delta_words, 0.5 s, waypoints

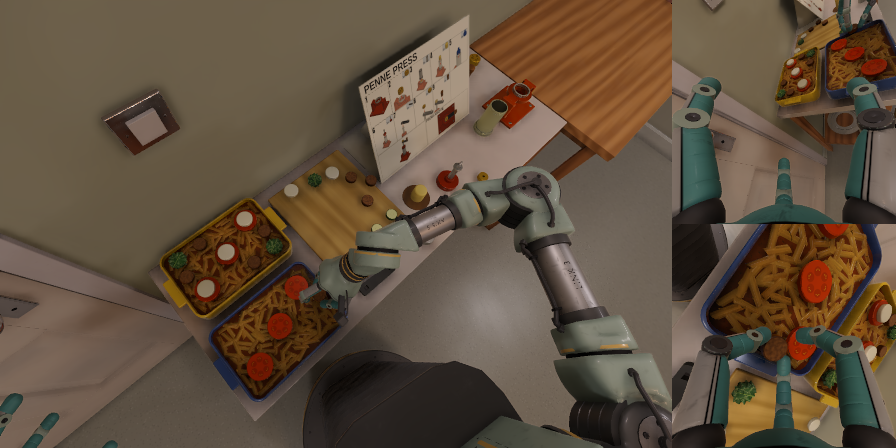R 9 754 133, -44 88 -19, -75 -24 62, 35, tips 0 -25 147, 21 12 145, -23 13 146. L -370 593 -92, 35 34 87, 91 9 -41, 142, tips 0 82 147, 71 -41 147, -71 -41 147. Base. Camera 840, 7 92 38, 100 -7 0

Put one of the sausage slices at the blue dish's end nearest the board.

R left 4 down 22 near 9 ccw 2 close 3t500502500i500500500m500499500 L right 0 B500500500
